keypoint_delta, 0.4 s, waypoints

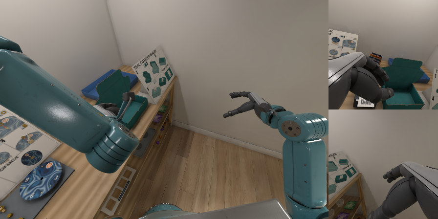R 274 350 356, -57 68 47, 49 -17 85, 96, tips 15 -12 123, 21 106 124, 4 106 125. L -161 298 287, 16 56 81, 98 0 -19, 17, tips 15 -31 125, 21 -63 125, 4 -62 125. Base. Camera 619, 0 73 68, 100 0 0

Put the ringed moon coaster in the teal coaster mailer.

R500500500 L487511507499446530493471517t499501500i500500500m500500500 B500500500
